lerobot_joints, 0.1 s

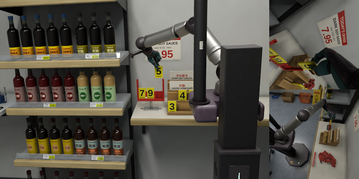R joints -23 56 42 63 -86 83 67, 613 318 286, 5 -48 -87, 99 -6 9, 0, tips 15 41 123, 23 53 125, 7 54 125, -10 42 56, -22 42 51. Torso joints 792. Camera -1271 354 656, 96 6 -26, 5 -100 -4
{"j1.pos": -23.2, "j2.pos": 55.7, "j3.pos": 42.2, "j4.pos": 62.5, "j5.pos": -85.7, "j6.pos": 83.0, "j7.pos": 67.4, "grip.pos": 0, "thumb_x.pos": 14.7, "thumb_y.pos": 40.7, "thumb_z.pos": 123.3, "index_x.pos": 23.5, "index_y.pos": 53.3, "index_z.pos": 125.3, "middle_x.pos": 6.7, "middle_y.pos": 54.0, "middle_z.pos": 124.8, "ring_x.pos": -10.4, "ring_y.pos": 42.4, "ring_z.pos": 55.8, "little_x.pos": -22.0, "little_y.pos": 42.3, "little_z.pos": 51.0, "t1.pos": 791.5}

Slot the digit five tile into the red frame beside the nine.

{"j1.pos": -23.5, "j2.pos": 56.1, "j3.pos": 41.6, "j4.pos": 62.8, "j5.pos": -86.3, "j6.pos": 82.8, "j7.pos": 68.2, "grip.pos": 0, "thumb_x.pos": 22.8, "thumb_y.pos": 85.4, "thumb_z.pos": 92.4, "index_x.pos": 17.5, "index_y.pos": 27.5, "index_z.pos": 110.4, "middle_x.pos": 3.6, "middle_y.pos": 30.0, "middle_z.pos": 108.8, "ring_x.pos": -10.7, "ring_y.pos": 42.7, "ring_z.pos": 55.5, "little_x.pos": -21.3, "little_y.pos": 41.5, "little_z.pos": 51.6, "t1.pos": 791.6}
